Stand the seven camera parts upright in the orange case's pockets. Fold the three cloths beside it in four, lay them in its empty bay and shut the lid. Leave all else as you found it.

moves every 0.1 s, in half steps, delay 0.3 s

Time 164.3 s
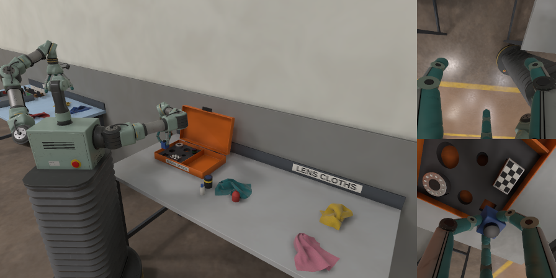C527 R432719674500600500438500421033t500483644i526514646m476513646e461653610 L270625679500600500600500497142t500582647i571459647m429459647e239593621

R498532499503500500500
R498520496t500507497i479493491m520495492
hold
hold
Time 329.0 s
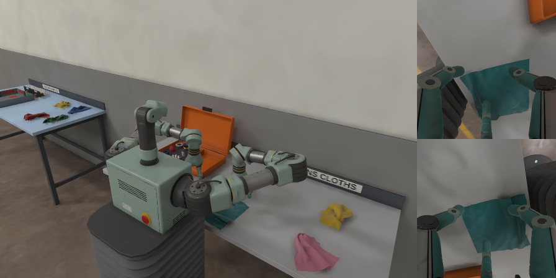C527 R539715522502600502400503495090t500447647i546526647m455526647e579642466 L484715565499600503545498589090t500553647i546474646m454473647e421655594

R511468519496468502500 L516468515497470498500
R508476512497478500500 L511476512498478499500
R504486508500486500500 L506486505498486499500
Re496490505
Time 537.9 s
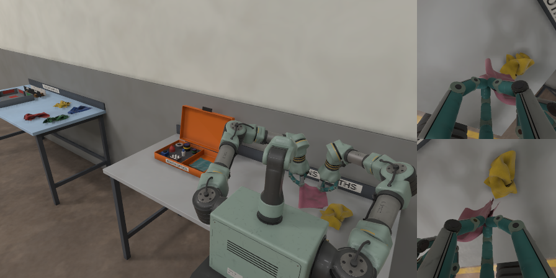C527 R635696509506596527498527404000t500488645i507503643m496504643e647628424 L612697523524596516584472546000t500510644i505498643m494495643e528629513

L507494503
hold
hold
Lm513509491
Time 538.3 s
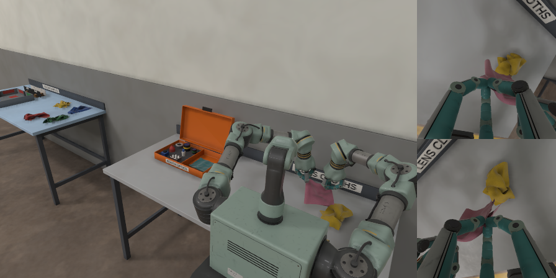C527 R641694509511595531486532406000t500488645i507503643m496504643e649627423 L620694527527595517589469533000t500510644i505498643m494495643e533630511

hold
hold
hold
R497498498
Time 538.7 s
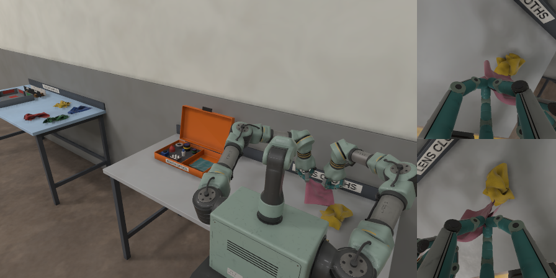C527 R641694510511595530486532406000t500488645i507503643m496504643e648627423 L620694527528595517589468532000t500510644i505498643m494495643e534630511

R496498499
L497498498
hold
hold
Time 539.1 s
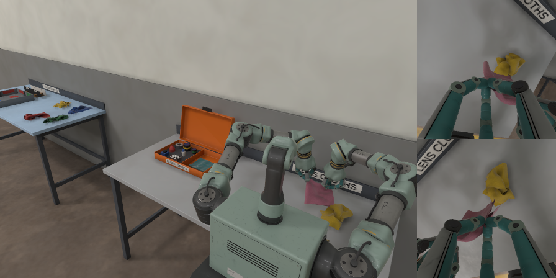C527 R641694510511595530486532406000t500488645i507503643m496504643e648627423 L620694527528595517589468532000t500510644i505498643m494495643e533630511

hold
hold
hold
hold
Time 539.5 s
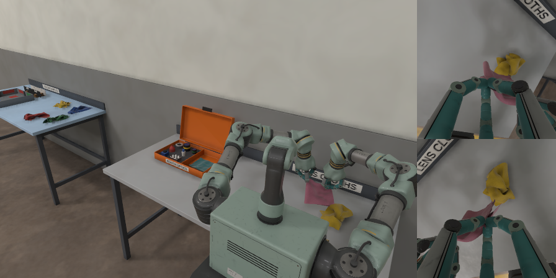C527 R641694510511595530486532406000t500488645i507503643m496504643e648627423 L620694527528595517589468532000t500510644i505498643m494495643e533630511

hold
hold
hold
hold
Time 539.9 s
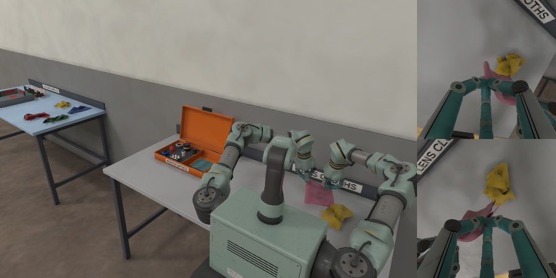C527 R641694510511595530486532406000t500488645i507503643m496504643e648627423 L620694527528595517589468532000t500510644i505498643m494495643e533630511

hold
B500501500
B500504500
B500509500
B500516500
L493496502500500500500 B500522500
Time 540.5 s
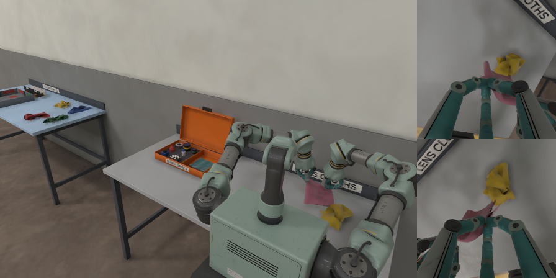C527 R641694510511595531486532406000t500488645i507503643m496504643e648627423 L620694527527595518589468532000t500510644i505499642m494495643e533630511

R492498501500500500500 B501527500
L493498502 B501533501
R498498499 B500538501
B500543500
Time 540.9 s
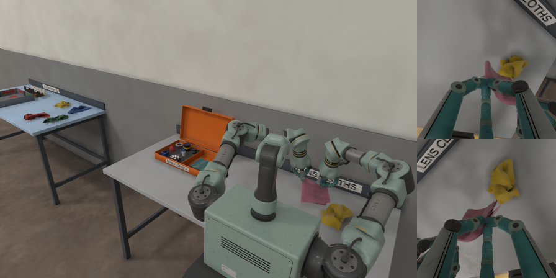C527 R635694514511595531486532406000t500488645i507503643m496504643e643627427 L614694531527595518589468532000t500510644i505499642m494495643e528630515

B501547500
B501552501
B500555501
B500559500
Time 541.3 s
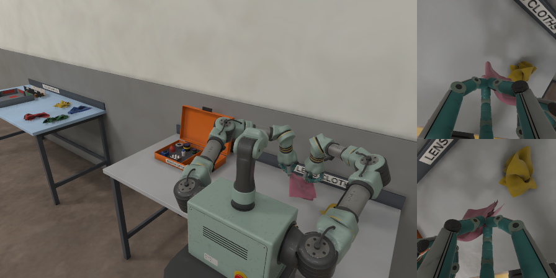C527 R620694526511595531486532406000t500488645i507503643m496504643e627627440 L599694544527595518589468532000t500510644i504499642m494495643e512630528

B501562500
B501565501
B501567501
B501569501
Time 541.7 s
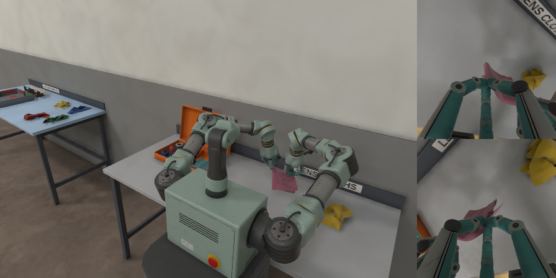C527 R601694542511595531486532406001t500488645i507503643m496504643e608627455 L579694559527595518589468533000t500510644i504499642m494495644e493630543

B501571501
L497496498 B500572501
B500572500
Rm512491491 B501571500
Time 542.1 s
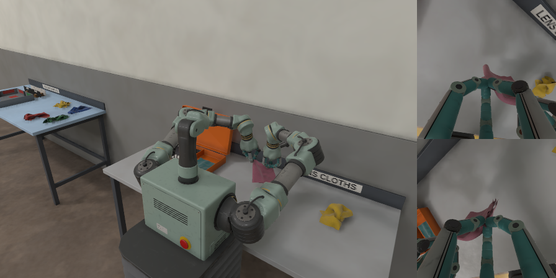C527 R580694558511595531486532406000t500488645i506503643m496504643e591627469 L559694576527595518589468533000t500510644i504499642m494495644e476630557

B501570501
B501569501
R500498497 B501568501
Lm514509490 B501566501
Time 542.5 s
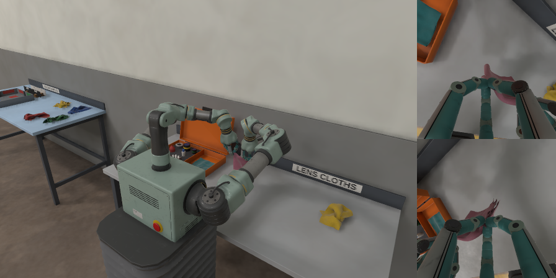C527 R553694580511595531486532406000t500488645i506503643m496504643e561627493 L531694597527595518589468533000t500510644i504499642m494495644e445629580

B500564501
B500561500
B501557500
B501553501
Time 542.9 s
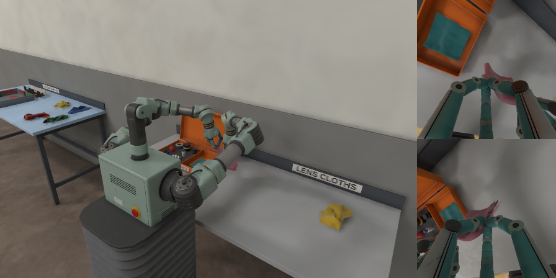C527 R530694598511595531486532406000t500488645i506503643m496504643e539627511 L509694615527595518589468533000t500510644i504499642m494495644e423629598

B501549501
B500544500
B500539500
B500534500
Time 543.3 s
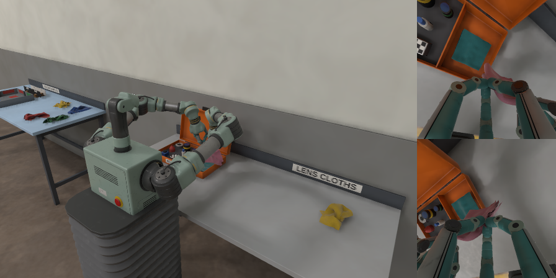C527 R512694612511595531487532406000t500488645i506503643m496504643e521627525 L491694630527595518589468533000t500510644i504499642m494495644e405629612

B501529500
B501524500
B500518500
B500512500
